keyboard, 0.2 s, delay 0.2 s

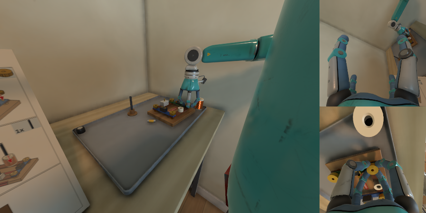R 137 201 477, 0 100 1, -26 1 -96, 19, tips 0 -17 122, 16 0 122, 0 16 122, -16 0 122. L -193 -174 86, 38 7 92, 88 29 -38, 126, tips 0 73 123, 73 0 123, 0 -73 123, -73 0 123. Base. Head -51 24. Camera 251, 0 41 91, 100 0 0

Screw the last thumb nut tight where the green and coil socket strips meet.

R> r1 z4
